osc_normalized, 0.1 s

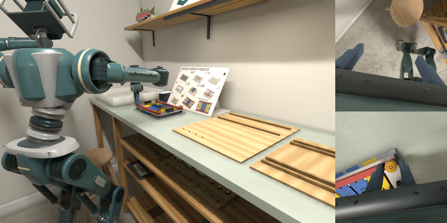R 487 -167 54, 0 0 -100, 74 67 0, 33. L 365 370 235, 0 0 -100, 0 -100 0, 110. Base. Camera -602 -725 327, 92 29 -28, 29 -96 -3

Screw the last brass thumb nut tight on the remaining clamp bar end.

[0.000, 0.001, -0.003, -0.004, -0.012, 0.322, 0.41, 0.000, 0.000, 0.000, 0.000, 0.000, 0.000, -1.00, 0.000, 0.000, 0.000]
